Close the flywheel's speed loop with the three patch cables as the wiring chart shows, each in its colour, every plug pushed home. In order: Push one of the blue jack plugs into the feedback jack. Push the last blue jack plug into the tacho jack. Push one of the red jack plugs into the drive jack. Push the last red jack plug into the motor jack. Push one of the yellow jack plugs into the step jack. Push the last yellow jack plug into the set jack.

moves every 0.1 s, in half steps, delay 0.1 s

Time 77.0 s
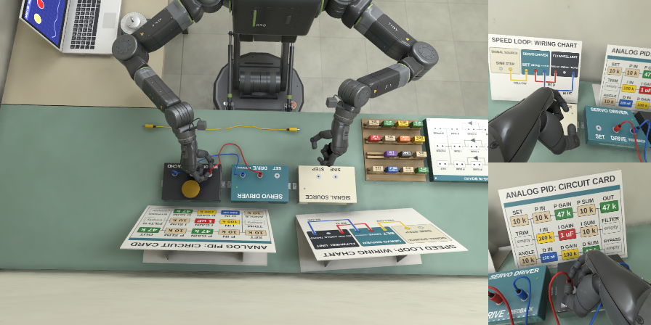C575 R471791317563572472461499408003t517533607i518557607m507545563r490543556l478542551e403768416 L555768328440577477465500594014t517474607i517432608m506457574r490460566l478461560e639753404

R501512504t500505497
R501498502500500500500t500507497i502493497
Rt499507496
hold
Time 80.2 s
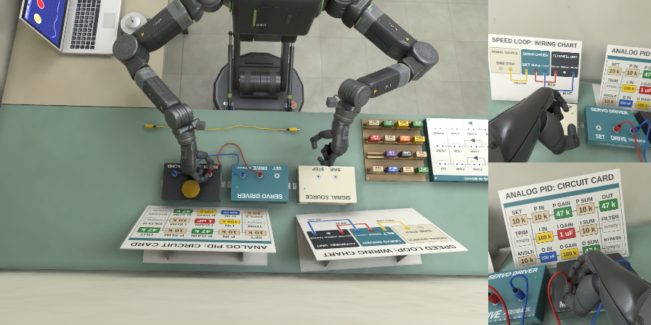C575 R471794317564570470461496408002t518534607i519557608m507545563r490543556l478542551e402770417 L555768328440577477465500594014t517474607i517432608m506457574r490460566l478461560e639753404

R499534504
R501526504
hold
hold
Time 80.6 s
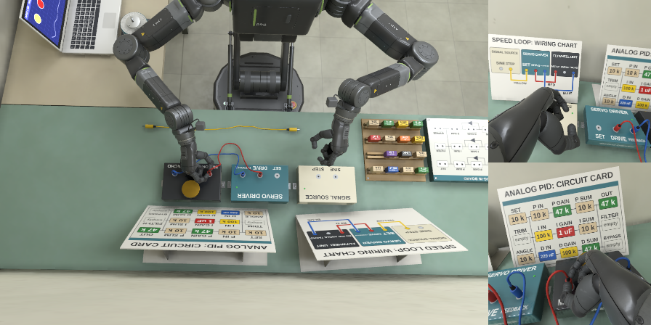C575 R470796317565570469461496408002t520534606i519557608m507545563r490543556l478542551e402771418 L555768328440577477465500594014t517474607i517432608m506457574r490460566l478461560e639753403

R501518504t500520488i503482488 L495496512500502494500
R501510504t499511494i502491494m500499504r500498503l500500501 L493496523501502485500
R501506504t498499500i499504499m500498508r501496505l501498506 L488496533503504476500
R501500502t497494500i498510500m500500507r500498508l501498507 L487496538505504471500
R501496502t496492501i497511501m499500506r500499507 L484498543506506467500
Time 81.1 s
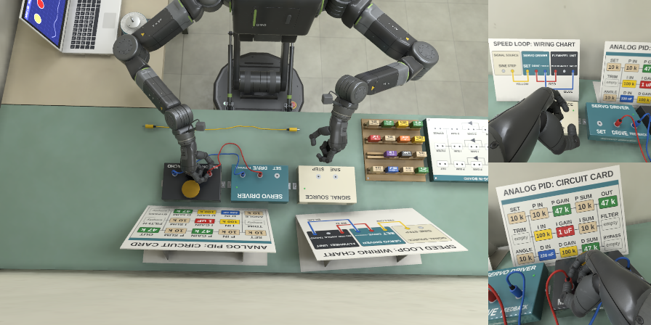C575 R470796317564571470461497408002t520534606i520557607m507544565r490542558l478542552e402771418 L554768330444580478466502594014t517474607i517432608m506457574r490460566l478461560e638752402

R499488503t498492501m499501505l500499504 L483500545505508463500
R488474510501498502500t499497500i499503500l500500502 L483502545505508463500
R476460516502498506500i500499500m500500502l500500501 L485504545505508463500
R468448519504498518500t500501500i500499500 L484508543505506463500
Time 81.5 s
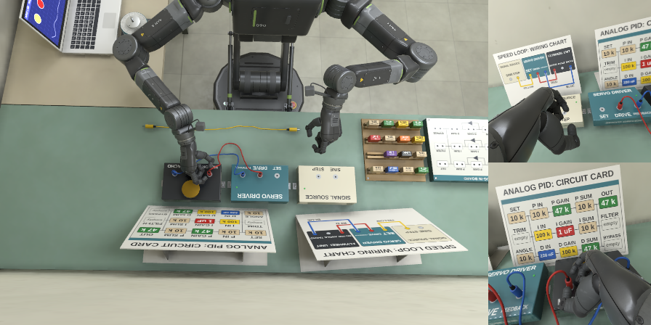C575 R469795318564571471461497408016t517525607i517569608m506544574r490540566l479539560e402771418 L552769339465592484471506596014t517474607i517432608m506457574r490460566l478461560e634746398

R469448522505496530500 L484512543507506462500e460468473
R469450527508494537500 L486514540507506462500e458468474
R465458530508494539500 L486516540507506462500e454472473
R461466536508494539500 L486522540505506463500e452476473
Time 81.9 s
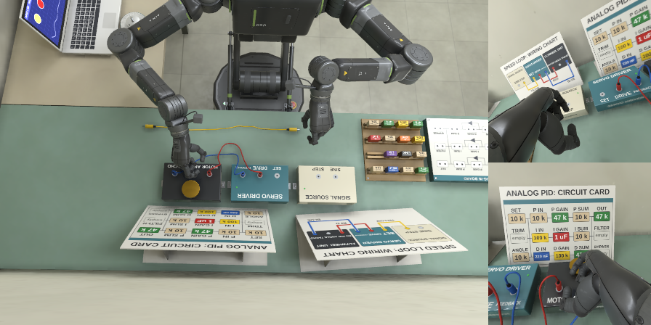C575 R463786322552581475464494407014t517526607i517568608m506543574r490540566l479539560e399764419 L549771347488599488477509597014t517474607i517432608m506457574r490460566l478461560e626740393

R460474538508494539500 L485524538505508463500e451466478
R458484541509494541500 L488526533505508463500e450456482
R459490543509494541500 L489528531505506463500e445450484
R459498543509494541500 L490534528505506465500e439454486
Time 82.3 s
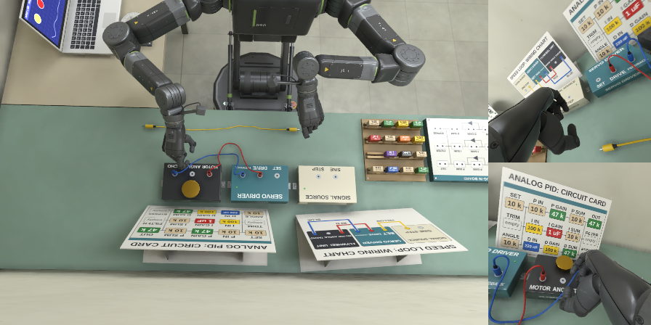C575 R454781329530593481470490405014t517526607i517568608m506543574r490540566l479539560e398758421 L547776354513599492484510598014t517474607i517432608m506457574r490460566l478461560e617734389

R461502542508494539500 L490536526505506465500e432460486
R461506542508494539500 L491538524507506464500e429460487
R461512542511494541500 L490542522507506462500e424464491
R461514542511494541500 L492544520505506463500e421470490
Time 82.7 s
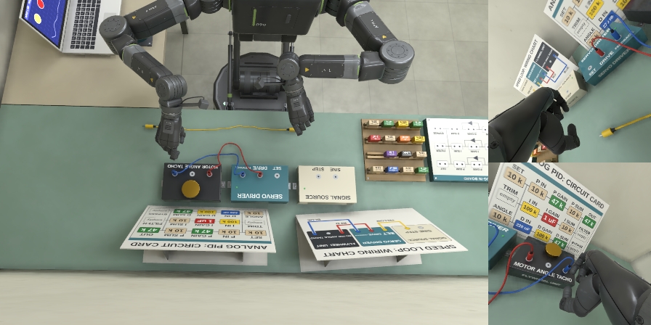C575 R445782337505599487476488404014t517526607i517568608m506543574r490540566l479539560e396755424 L546783359536593494490510599014t517474607i517432608m506457574r490460566l478461560e605726386

R463514541509494541500 L492542515505506463500e416472493
R463518543508494539500 L494544514505506465500e415478496
R465520543509494541500 L495546512505508465500e414498494
R463522541509494541500 L495546510505508465500
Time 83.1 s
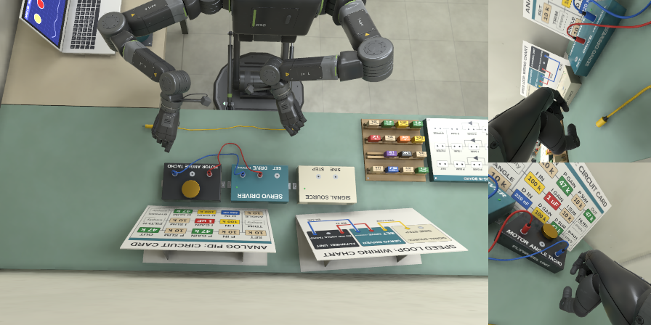C575 R436786345479597492483489402014t517526607i517568608m506543574r490540566l479539560e394754427 L545791362557582496496507600014t517474607i517432608m506457574r490460566l478461560e589720384

R465526541509494541500 L496548508504506467500
R464528539508494539500 L497548505504504473500
R464528539508494539500 L499548504501504483500
R465530541508494539500 L501532504501502491500
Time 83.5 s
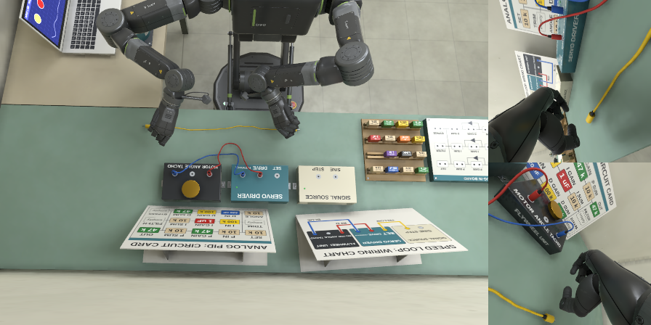C575 R427791352454589496490490401014t517526607i517568608m506543574r490540566l479539560e393755430 L545800363574568496502504600014t517474607i517432608m506457574r490460566l478461560e576725382

R467532540509494541500 L501516504
R465536541508494539500
R464540539508494537500
R465542536507496527500
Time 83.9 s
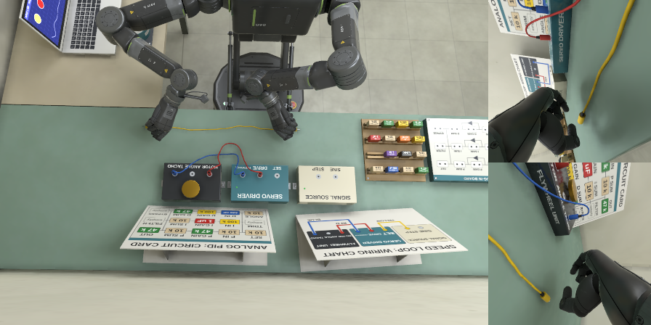C575 R419797359432574498496494400014t517526607i517568608m506543574r490540566l479539560e392757434 L545805363576564496503503600014t517474607i517432608m506457574r490460566l478461560e573728382

R471540533504498518500
R481528521 L503498501
R493514511
hold
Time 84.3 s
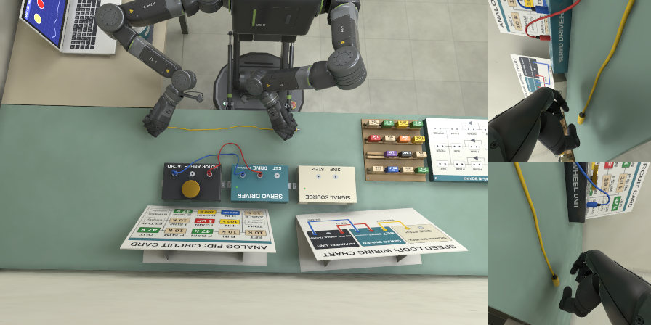C575 R413803365423564499499497400014t517526607i517568608m506543574r490540566l479539560e390758439 L545805363576565496503503600014t517474607i517432608m506457574r490460566l478461560e573728382

hold
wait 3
R503496501 L503498503
L505500503
hold
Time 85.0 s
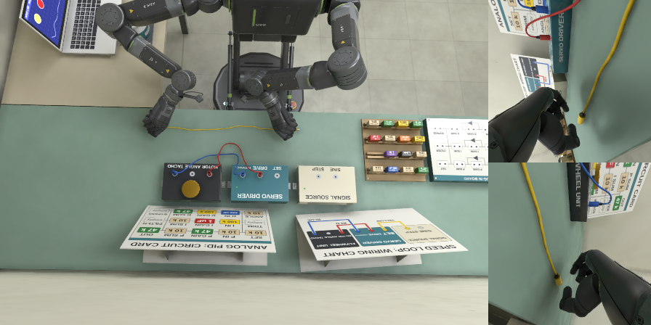C575 R413805366423564499499496400014t517526607i517568608m506543574r490540566l479539560e390758439 L545805363576565496503503600014t517474607i517432608m506457574r490460566l478461560e573728382

R503496501
hold
hold
R502510499500502500500 L501508502
R504522499 L501520502498498501500e494528494
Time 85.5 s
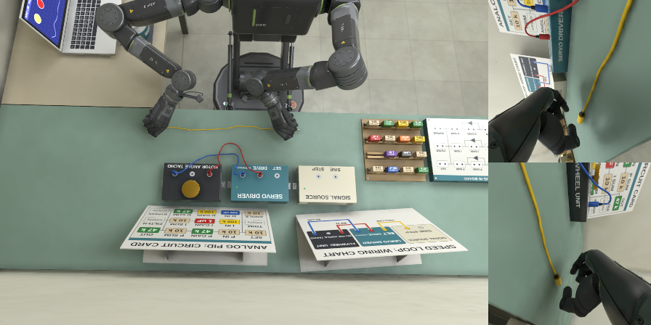C575 R413804365423564499499497400014t517526607i517568608m506543574r490540566l479539560e390758439 L545805364576565496503503600014t517474607i517432608m506457574r490460566l478461560e573728381

R502530499e505506488 L501528502e499540492
R503528501t501502500i501497500 L501528502t500498500i500503500e503538491
R501520502t501504500i501495500 L503522501t501496500i501505500
R503518503i501495500 L503518503i501505500
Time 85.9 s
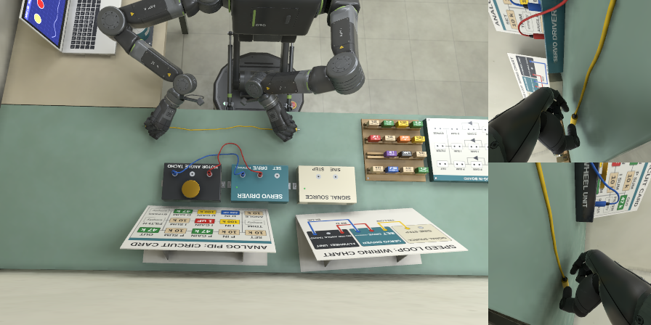C575 R413809365423564500498497400014t517526607i517567608m506543574r490540566l479539560e391759437 L545809363576565496502504600014t517474607i517432608m506457574r490460566l478461560e573734380

Rt500503500i500495500 L501508502t501497500i501505500
Rt500502500i500495500 Lt500498500i500505500
Rt501502500i500495500 Lt501498500i500505500
Rt501503500i501495500 Lt501497500i500505500
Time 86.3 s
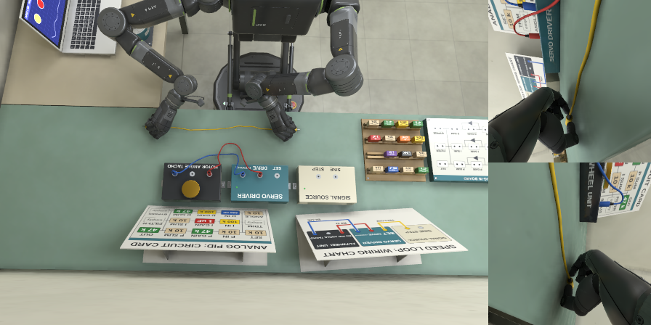C575 R413812365423564499498496400007t516530607i518561608m506543574r490540566l479539560e391760437 L545812364576565496502504600007t516470607i518439608m506457574r490460566l478461560e573736380

Rt501503500i501494500 Lt501497500i500505500
Rt501504500 L503502501t501496500i501505500
Rt501501499i500497498 Lt501499499i500502498
Rt501505497i501495496m500500497r500500498l500500498 Lt501496497i501505496m500500498r500500498l501499498
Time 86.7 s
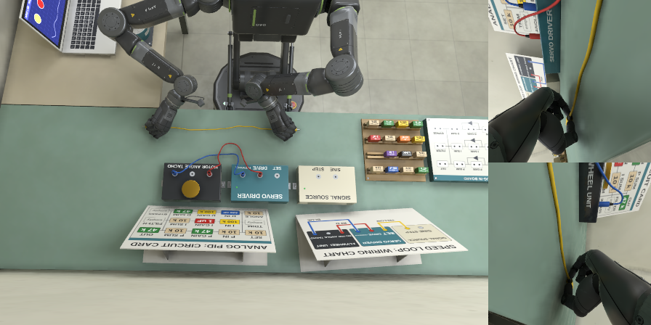C575 R413812365423564499498496400003t517533607i518558609m506543574r490540566l479539560e391760437 L545812363576565496502504600003t516467607i518442609m506457574r490460566l478461560e573736380

Rt502508495i502491494r500500497l501500497 Lt502492495i502508494m500500497r500500497
R509492501m500500497 L503492501501500502500i502509495m500500497l501500497
R522474497t501509496i502489495m500500497r500500497l501501497 L506476498499500504500t502492496i502510495m500500497r500500497l501500497
R544456492498502494500m500500497r500500497 L510462493499498511500t501493497i501509496m500500497r500500497
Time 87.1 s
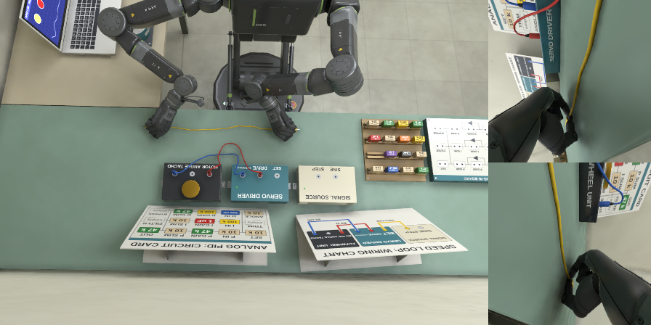C575 R413812365423564500498497400002t518533606i519558608m506543572r490540563l479539557e391760437 L545812364576565496502504600002t517467606i519442608m506457571r490460563l479460558e573736380

R567444487493506485500t500506497i501492496m500500497l500500498 L515456489496496520500t500496498i501506498m500500497l500500498
R584446486488510476500t500504498i500495497m500500497r500500497l500500498 L520460485495494529500t500497498i501505498m500500497r500500497l500500498
R589450482486514469500m500500497l500500498 L522462483494494533500m500500497l500500498
R588454480485516465500m500500497r500501497l500501498e530498438 L522464478495494535500m500500497r500499497l500499498
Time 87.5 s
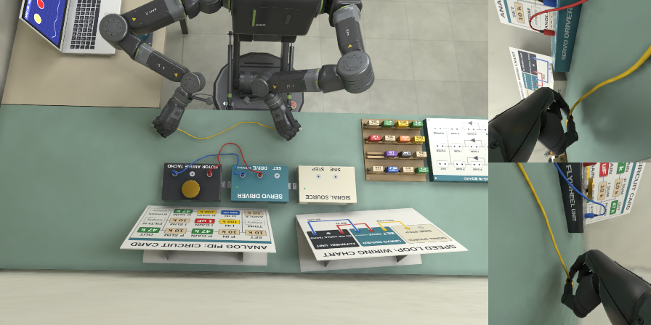C575 R424803363429570499494493400002t517533607i519557609m506544568r490540560l479540555e394760429 L547805361568573496499506600002t518467607i519442608m507457568r490460560l479460555e582731380

R588456480485514465500m500500497l500501498 L524466476495494535500m500500497l500499498
R590460480483514466500 L526468475495494535500
R590464480485514465500 L526472475495494535500m500499499r500499499l500499499
R589466478485514465500m500501499r500502499 L527474472495494535500e579494525
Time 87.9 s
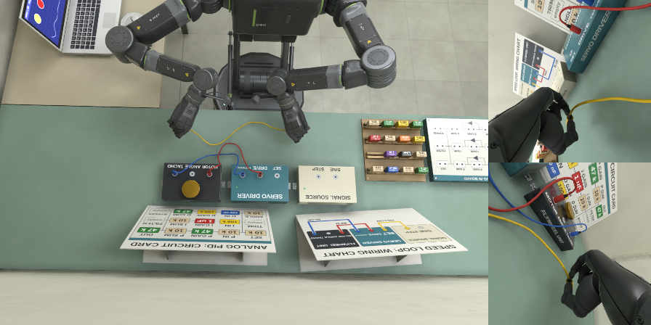C575 R442796359447585497482486403002t517533607i518558609m506544564r490541557l478541552e400761417 L550799357549587496493509599002t518467607i519442608m507457564r490459557l478459552e598728383

R589466478485514465500e546502441 L526476469493496536500e576498528
R589468478483514466500e545482444 L526476469493496536500
R589470478483514466500e544462448 L524480471495494535500
R591472475485514465500e544450452 L526480469495494535500
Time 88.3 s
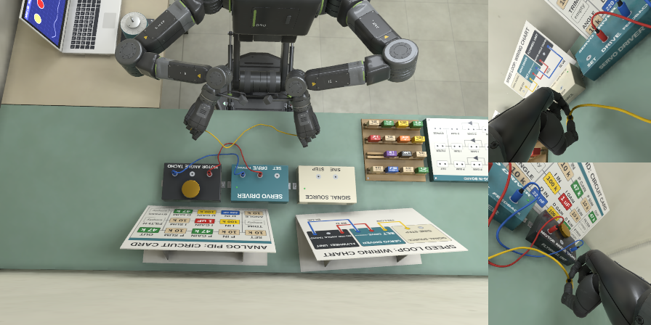C575 R460790354467594492469482407003t517533607i518558609m506544563r490543557l478541552e409761406 L554795351528596493488511599003t518467607i519442608m507456564r490458557l478459552e613727389

R591474475485514465500e544444454 L523482467495494535500
R590478473485514465500e545444458 L523486467495494535500
R588478474483514466500t500505497i501494496e547448462 L521486466493494536500
R588478472484514463500t500504498i501494497e550470465 L521486466493494536500
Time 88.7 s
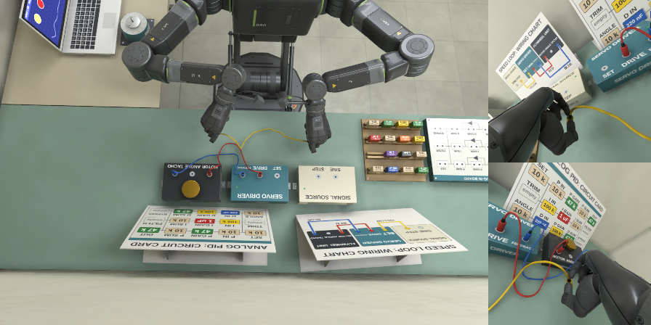C575 R478786349488598484456481412003t517533607i518558609m506545563r490543557l478541552e418751397 L558792344506599490481510598003t518467607i519442608m507456564r490458557l478459552e625731395

R588482472484514463500e554492466 L521488466493494536500
R588486468484514463500 L518488465495494535500
R588488466483514466500t500505497i501494496 L518490463495494535500
R585494462483514466500t500506497i501493496l500501499 L516492463495494535500
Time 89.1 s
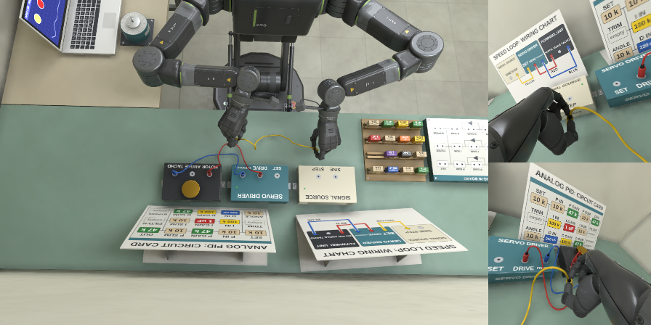C575 R496783342510596474444484419003t517533607i518558609m506545563r490543557l478541552e428747390 L561790337483597486475509596003t518467607i519442608m507456564r490458557l478459552e635735401

R584494461483514466500i502492495 L516494463493494536500
R581500457482514464500t501508496i502491495r499501499e557524475 L513496462493494536500
R582504453482514464500t501509495i502490494 L511496463493494536500
R573512445485512467500 L511496461494494533500t499497498r499499499
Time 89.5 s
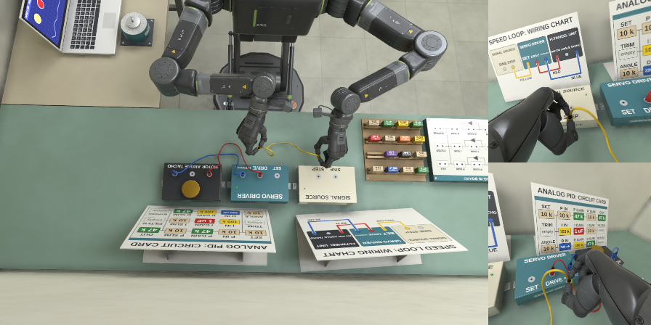C575 R513782334528588462433490426003t517533607i519558609m506545563r490543556l478542551e440752385 L563789329461590481469507595003t518467607i519442608m507456564r490458557l478459552e640741405

R568522436486512469500 L509498462494494533500
R553530435488508476500 L507500458494496527500e506516504
R534534441 L503500457496498520500
R514526458496502495500 L499498465497498511500
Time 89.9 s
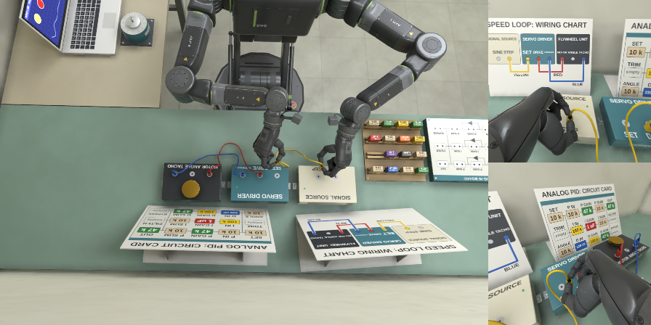C575 R527786322541578452426498432003t517533607i518558608m506545563r490543556l478542551e451759382 L564789321444579476465503594003t517467606i519442608m507456564r490458556l478459552e643746407

R502516479 L498498480
hold
R496500501t500506497i502492496m500501499 L498496501
Rt500504498i501495497
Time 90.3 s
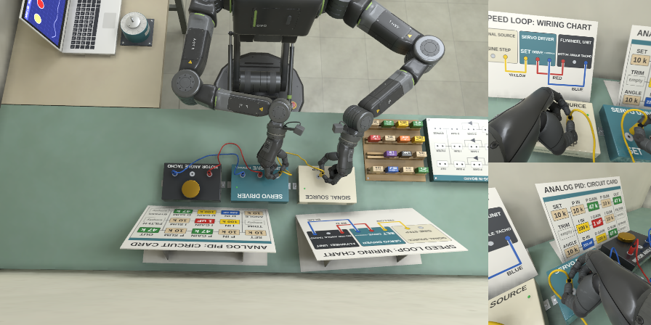C575 R529789316542576451426498433003t517533607i518558608m506545563r490543556l478542551e454761381 L564789316440576475464502593003t517467606i519442608m507456564r490458556l478459552e641747406

hold
Rm500500501
Rr500499501
hold
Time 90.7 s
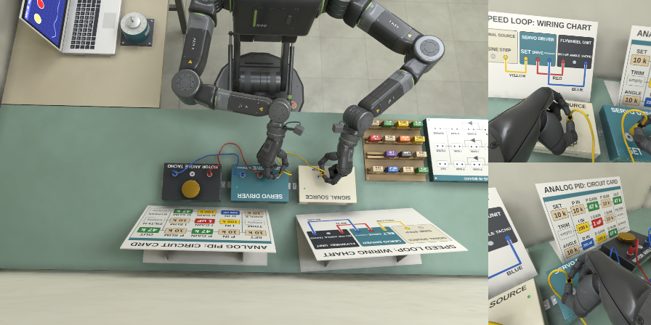C575 R529790316542576451426498433003t517533607i518558608m506545562r490543556l478542551e453762382 L564789316440576475464502593003t517467606i519442608m507456564r490458556l478459552e641747406

R497496503 L497498503
R494498502 L494498502
R494498502
L496496501
L499496503
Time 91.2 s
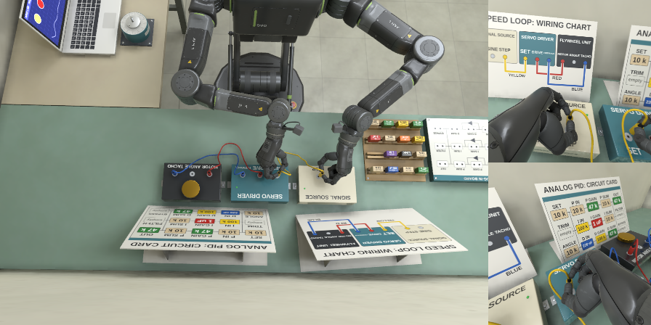C575 R529790316542576451426498433003t517533607i518558608m506545563r490542557l478542551e453762382 L564789316440576475464502593003t517467606i519442608m507456564r490458556l478459552e641747405

hold
hold
R499498504498500501500 L499502503498500501500
R499500504496500499500 L499506503
R497504505 L499510503
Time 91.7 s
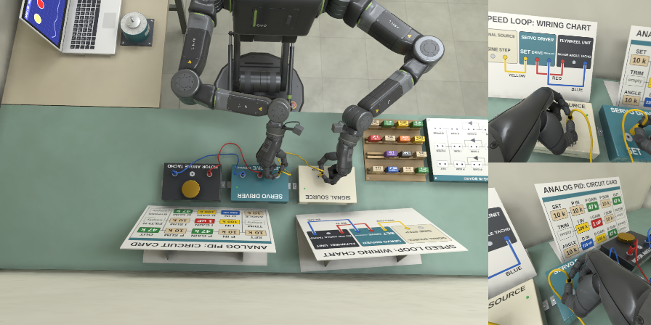C575 R529790316542576450426498433003t517533607i518558608m506545563r490542557l478542551e453762382 L564789316440576475464502593003t517467606i519442608m507456564r490458556l478459552e641747406

R497508503 L499510503
R497510503 L499510503
R499510503 L499510503
R499508503 L499508503
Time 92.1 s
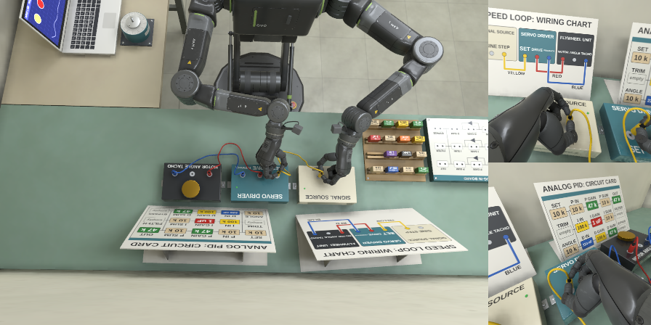C575 R529791316542575449426497433003t517533607i518558608m506545563r490542557l478542551e453763382 L564791316439575474464503593003t517467606i519442608m507456564r490458556l478459552e641748406

R498506501 L499508503
R498506501 L498506501
R498506501 L498506501
R499506503t499505497i501493497 Lt500497498
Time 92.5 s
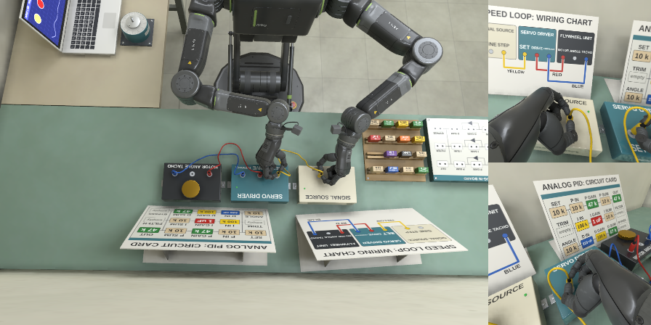C575 R529793316543575449426497433003t517533607i518558608m506545563r490542557l478542551e453764382 L564793316439575474464503593003t517467606i519442608m507456564r490458556l478459552e641749406

Rt499506497r500501499 Lt500496498i501506497m500499499
Ri502492496 Lt500495497i501507496l500500499
Rt500507496i502491495m500500499 Lt500494497i501508496
Rt500508496i502490495 Lt500493496i501509495
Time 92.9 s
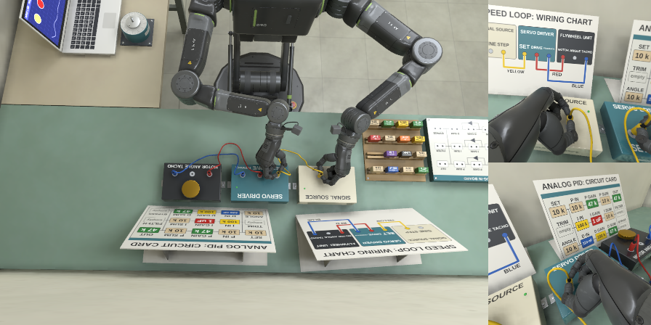C575 R529793316543575449426497433003t517533606i519558608m506545563r490543556l478542551e453764382 L564793316439575474464503593003t517467606i519442608m507455563r490458556l478458551e641750405

R498502501i501489494 Lt500492496i501510495
Rt500509496 Li502510495
Rt502512494i503487493m500500501 Lt501489494i502512493
Rt502518490i504482488 Lt502482489i504518488l501500501
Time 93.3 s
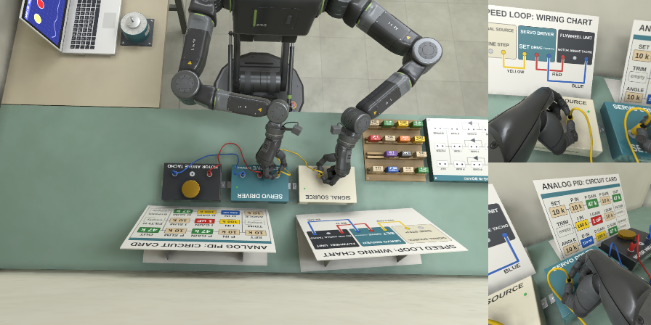C575 R529793316543575449426497433003t517533606i518558608m506545562r490543556l478542551e453764382 L564793316439575474464503593003t517467606i518442608m507455563r490457556l478459551e641750405

R498504501t503520488i505480486 L499504503t502481488i504519487l501500500
R498514501t503521487i505479486 L499512503t503479488i505520487
R499524503m500500499 L499522503
R499532503 L499530503t502479487
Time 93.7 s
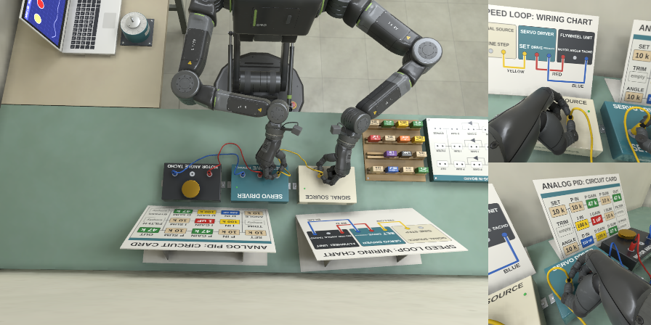C575 R529794316543575449426497433003t518533607i518557608m506545563r490543556l478542551e453765382 L564794316440575474464503593003t518467607i518443608m507455563r490457556l478459551e641750406

R497532503 L497532503
R499532503 L497534503
R500530500
L497522503
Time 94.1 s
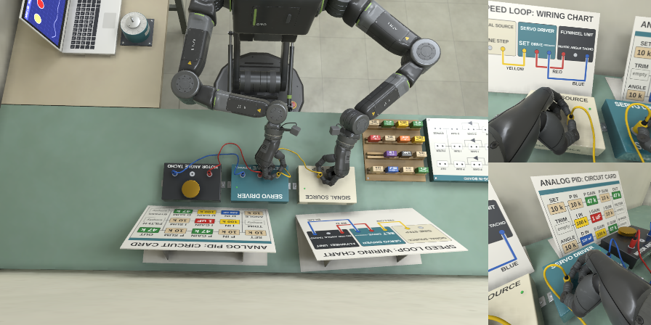C575 R528797317543574449426497433002t520534606i518557608m506545562r490543556l478542551e452767383 L564797316439575473464504593003t520467607i518443607m507455563r490457556l478459551e641752405

L497520503
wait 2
R500512500t500515492i503485491 L497514503t500485492i503515492
R500506500t500504498i501495498 L499508503t500495498i501505498
R498502501t500499500i500501500 L499504503t500501500i500499500
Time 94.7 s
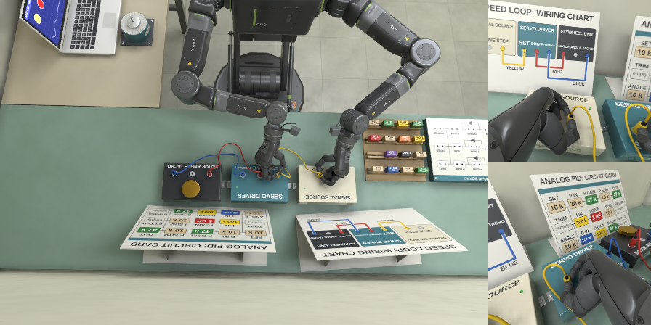C575 R528797317543574449426497433002t520534606i518557608m506545562r490543556l478542551e452767383 L564797316439575473464504593003t520467607i518443607m507455563r490457556l478459551e641752405

R498500501t500498500 L499500503t500502500
R498496501t500497501i500502500 L499496503t499503500i499498500
R497488503t500497500i500503500 L499488504t499503501i499497500
R490472514t499493500i499508500m500499502r500499502l500499501 L509472510t499506501i499492500m500501502r500501502l500501501
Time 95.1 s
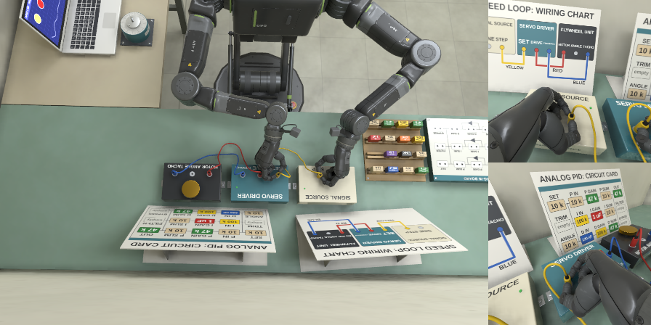C575 R528798316542575450426497433005t520531606i519559608m506545562r490543556l478542551e452767383 L565797316440576475464502593006t520469607i518441608m507455563r490457556l478459551e641752406

R481454527t498494501i499508500m500498507r500498503l500498504 L522454516t498505500i499492500m500501505l500501503
R475428540t498497500m500498507r500498507l501497504e471464501 L533426523t498503499m500500506r500502506
R473408548t498500500m500499507r500500505l501498505e471452501 L534408533t498500499m500500506r500501504l501501505e530458541
R479398559m500500505r500499503l501500503e477446501 L528396548m500500505e532456547
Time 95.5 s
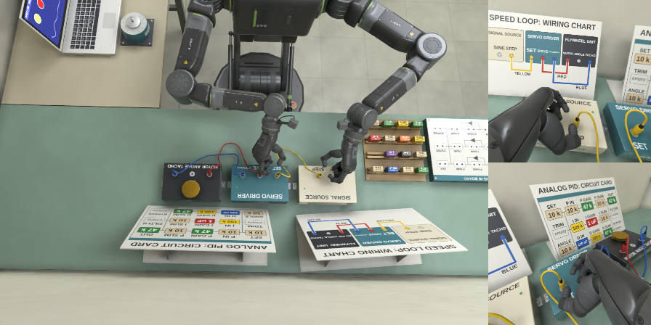C575 R525788321543575449426497433014t518526607i518567608m506543569r490541561l478539555e449764383 L569787319440575474464503593015t518474606i517433608m507455568r490459560l478460554e645749409

R487402571m500501504r500500502l500500503e487452500 L519402565m500501505r500500502l500500503e530464549
R493414584r500500502e495458497 L509414581r500500502l500500502e532476555
R498428591r500500502l500500502e503466497 L504430591e530484555
R500448586m500500501r500500502e508466498 L502448585r500500502l501500502e527492550
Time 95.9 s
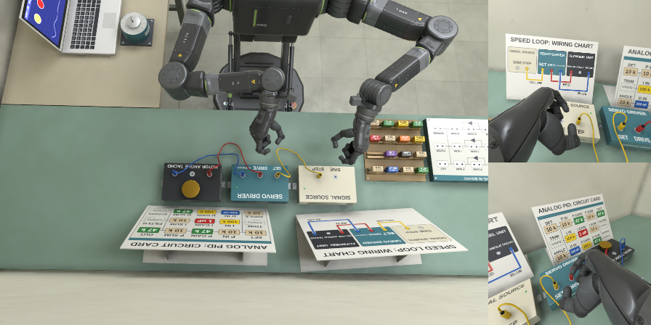C575 R523770335543575449426497433014t517526606i518567608m506544573r490541564l478539558e445754383 L573770332440575474464503593014t518474606i517433608m507456574r490459563l478460558e651742419

R500464571l501500501e502458499 L499464570r500500502e519496540
R499482544r500499501e498460501 L497482543
R498492521e501466502 L496492520r500500502l500501501
R498498507
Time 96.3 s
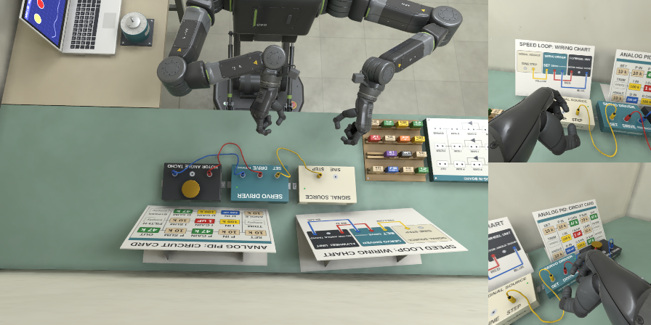C575 R523764347543575449426497433014t517526606i518567608m506544574r490541566l479539559e446747383 L573764343440575474464503593014t518474606i517433608m507456574r490459565l479460559e655740427

hold
L499498503
hold
hold
hold
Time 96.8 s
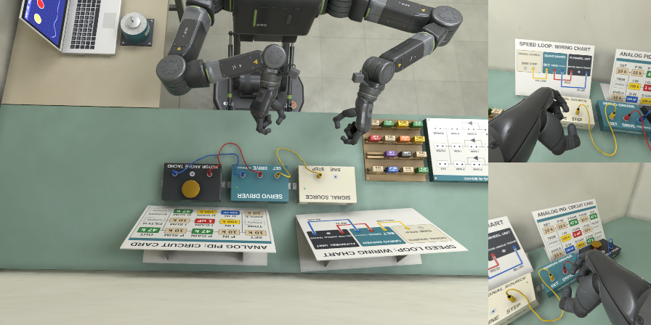C575 R523764347542575449426497433014t517526606i518567608m506544574r490540566l479539559e445745383 L573764343440575474464503593014t518474606i517433608m507456574r490460566l478461560e655740428

hold
hold
hold
hold
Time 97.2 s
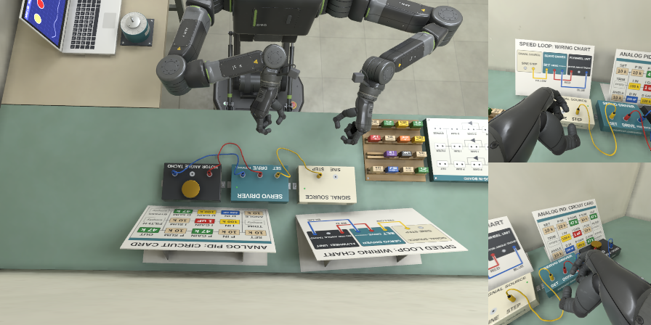C575 R523764347542575449426497433014t517526606i518567608m506544574r490540566l479539559e445745383 L573764343440575474464503593014t518474606i517433608m507456574r490460566l478461560e655740428

hold
hold
hold
hold
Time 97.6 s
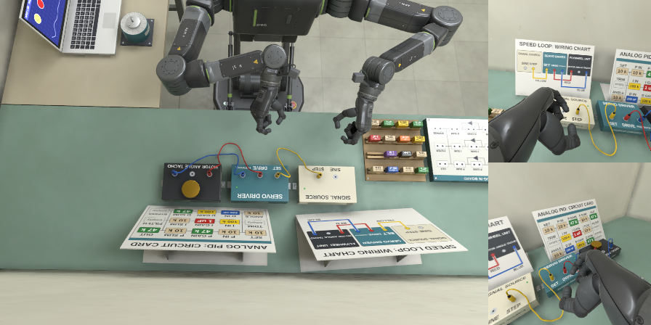C575 R523764347542575449426497433014t517526606i518567608m506544574r490540566l479539559e445745383 L573764343440575474464503593014t518474606i517433608m507456574r490460566l478461560e655740428

done
